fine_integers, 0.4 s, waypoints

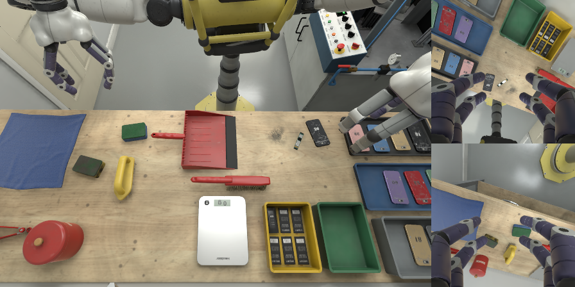R 422 -614 191, 25 -6 -97, -16 98 -10, 100, tips 29 -69 234, 29 57 234, -29 57 234, -29 -57 234. L 781 215 295, 2 -7 -100, 31 -95 7, 104, tips 29 70 235, 29 -59 235, -29 -59 235, -29 58 235. Camera 989 -240 784, -41 6 -91, 14 99 1
42204,-61403,19077,-2567,28822,-1227,9995,2948,-6900,23439,2948,5655,23443,-2948,5655,23443,-2948,-5655,23444,78094,21533,29472,30347,4786,158,10359,2944,7041,23494,2948,-5878,23474,-2948,-5878,23474,-2948,5849,23475

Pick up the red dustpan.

41119,-62055,18919,-2699,28629,-1382,6425,2948,-4905,23441,2948,3738,23451,-2948,3738,23451,-2948,-3739,23452,78155,20363,29098,30171,5297,188,6896,2944,5188,23495,2948,-3962,23481,-2948,-3961,23481,-2948,3932,23482
